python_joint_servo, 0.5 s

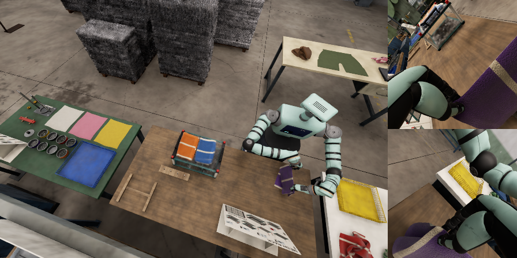R joints 83 43 -57 118 110 -78 21, 386 29 967, -1 0 -100, -1 100 0, 4, tips 13 24 105, 18 40 105, 2 41 106. L joints 73 27 -27 79 115 -112 0, 558 30 967, -1 1 -100, -3 100 1, 1, tips 12 -30 104, 15 -43 106, 4 -44 105. Torso joints 197. Base. Camera 1000 -600 2125, -51 -14 -85, -31 95 2
right.servo_j([1.453, 0.758, -0.988, 2.058, 1.928, -1.354, 0.369])
right.gripper.move(0.004)
right.move_thumb(0.013, 0.024, 0.105)
right.move_index(0.018, 0.040, 0.105)
right.move_middle(0.002, 0.041, 0.106)
left.servo_j([1.281, 0.467, -0.468, 1.372, 2.013, -1.954, 0.007])
left.gripper.move(0.001)
left.move_thumb(0.012, -0.030, 0.104)
left.move_index(0.015, -0.043, 0.106)
left.move_middle(0.004, -0.044, 0.105)
torso.move(0.197)
base.move(0.000, 0.000, 0.000)

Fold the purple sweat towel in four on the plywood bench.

right.servo_j([1.459, 0.766, -1.071, 1.994, 1.950, -1.262, 0.272])
right.gripper.move(0.000)
right.move_thumb(0.015, 0.048, 0.096)
right.move_index(0.016, 0.025, 0.097)
right.move_middle(0.004, 0.033, 0.101)
left.servo_j([1.304, 0.510, -0.611, 1.266, 2.059, -1.797, -0.127])
left.gripper.move(0.000)
left.move_thumb(0.015, -0.051, 0.096)
left.move_index(0.017, -0.028, 0.099)
left.move_middle(0.004, -0.038, 0.102)
torso.move(0.247)
